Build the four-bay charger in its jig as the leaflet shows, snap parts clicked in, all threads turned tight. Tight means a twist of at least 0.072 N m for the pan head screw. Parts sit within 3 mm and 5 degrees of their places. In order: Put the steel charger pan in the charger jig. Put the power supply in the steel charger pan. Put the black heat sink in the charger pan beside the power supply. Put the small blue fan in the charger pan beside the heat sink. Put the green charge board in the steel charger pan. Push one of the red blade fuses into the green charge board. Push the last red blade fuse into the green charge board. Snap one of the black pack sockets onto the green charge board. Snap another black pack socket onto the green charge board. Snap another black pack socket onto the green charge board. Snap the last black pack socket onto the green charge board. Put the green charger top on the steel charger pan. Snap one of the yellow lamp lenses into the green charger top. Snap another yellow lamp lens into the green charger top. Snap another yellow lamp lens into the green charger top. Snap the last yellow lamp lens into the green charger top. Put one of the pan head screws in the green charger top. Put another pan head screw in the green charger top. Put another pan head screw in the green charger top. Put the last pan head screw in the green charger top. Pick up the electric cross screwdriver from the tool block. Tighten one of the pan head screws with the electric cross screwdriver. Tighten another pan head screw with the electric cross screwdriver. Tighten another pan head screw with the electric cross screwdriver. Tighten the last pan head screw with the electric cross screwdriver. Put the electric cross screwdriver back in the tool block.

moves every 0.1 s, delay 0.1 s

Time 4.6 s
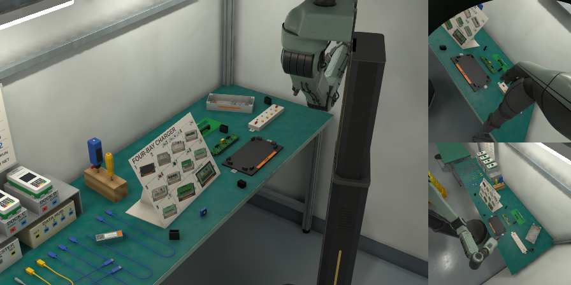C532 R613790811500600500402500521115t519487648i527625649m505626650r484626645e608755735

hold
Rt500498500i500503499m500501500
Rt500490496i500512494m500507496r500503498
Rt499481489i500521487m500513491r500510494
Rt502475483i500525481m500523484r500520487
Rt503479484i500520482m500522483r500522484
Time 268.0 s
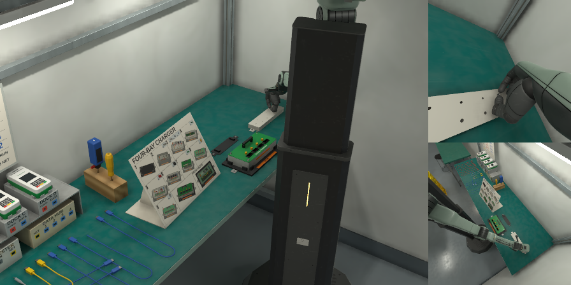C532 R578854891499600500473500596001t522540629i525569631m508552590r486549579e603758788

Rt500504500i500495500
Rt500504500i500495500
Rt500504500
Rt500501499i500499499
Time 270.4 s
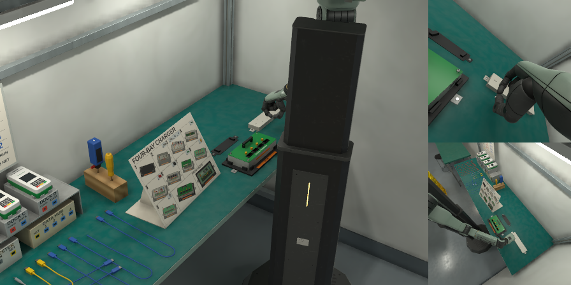C532 R575839836500600501413499549000t522543629i526564632m508554576r486551568e612775740

R495501434498472500500
R496503441499475500500
R497505452499479500500
R498508471498487500500
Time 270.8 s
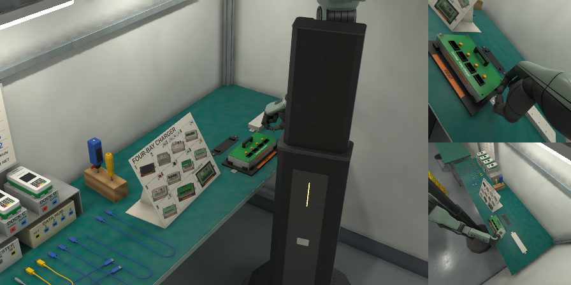C532 R574840811500600502401500514000t522543629i526564632m508554576r486551568e613775726

R498511488498494501500
R499509496
hold
hold
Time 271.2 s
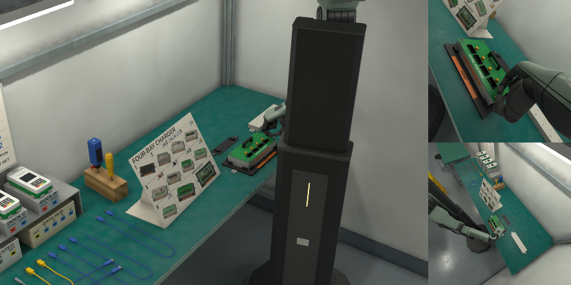C532 R573843807500600500400500509000t522543629i526564632m508554576r486551568e613775725

hold
R500500500
hold
hold
R500501501
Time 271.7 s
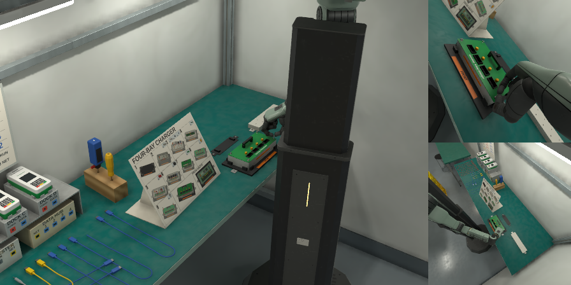C532 R573843807500600500400500509000t522543629i526564632m508554576r486551568e613775725

R500502501500500499500
R500503500
R500504500
R500505500
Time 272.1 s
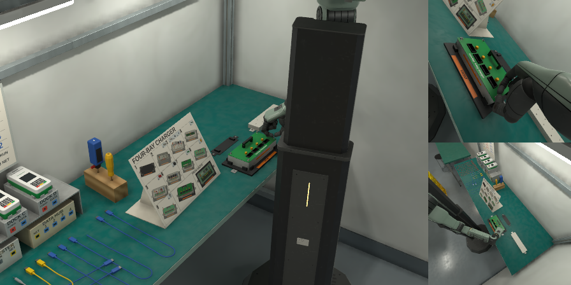C532 R573844808501600500400500509000t522543629i526564632m508554576r486551568e613775726

R500505500
Rt502508496r500501499
hold
hold
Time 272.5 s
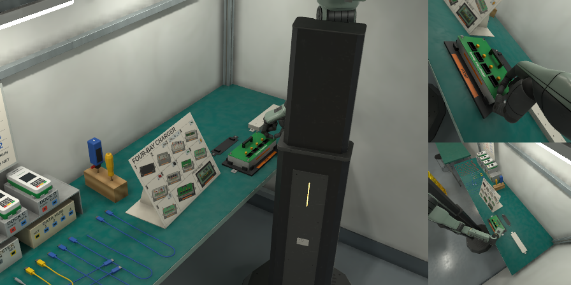C532 R573846808500600500400500509000t522543629i526564632m508554576r486551567e613775726

R500500500t501504498i500496498
Rt499500500i500500501r500499501
Rt500499500i500501500
hold
